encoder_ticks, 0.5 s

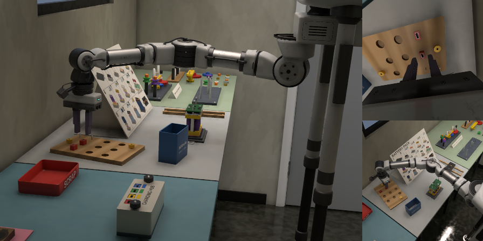R joints 13 94 -93 58 -85 89 -33, 880 182 63, 0 1 -100, 98 -22 0, 28. Torso joints 589. Base. Camera 381 1662 548, 12 -95 -28, -99 -14 4
2196,3112,986,2703,1080,3056,1672,28,589,0,0,2048

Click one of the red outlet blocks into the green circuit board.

2196,3094,976,2704,1071,3039,1673,28,589,0,0,2048
